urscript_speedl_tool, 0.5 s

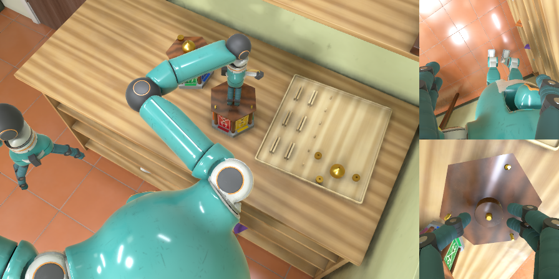R 47 1095 724, -2 100 0, -11 0 -99, 49, tips 0 -34 145, 12 32 146, -12 32 147. L -421 881 371, 0 100 0, 88 0 47, 126, tips 0 75 145, 12 -74 147, -12 -74 147. Base. Camera 1257, -3 89 45, 100 3 0

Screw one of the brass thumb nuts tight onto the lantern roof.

speedl(in_tool([0.138, 0.060, -0.006, 0.00, 0.02, 0.00]), a=5) # right
rq_move(155) # right
set_thumb([0.000, 0.000, 0.000]) # right
set_index([0.000, 0.000, 0.000]) # right
set_middle([0.000, 0.000, 0.000]) # right
speedl(in_tool([0.000, 0.000, 0.000, 0.00, 0.00, 0.00]), a=5) # left
rq_move(0) # left
set_thumb([0.000, 0.000, 0.000]) # left
set_index([0.000, 0.000, 0.000]) # left
set_middle([0.000, 0.000, 0.000]) # left
set_base([0.000, 0.000, 0.000])
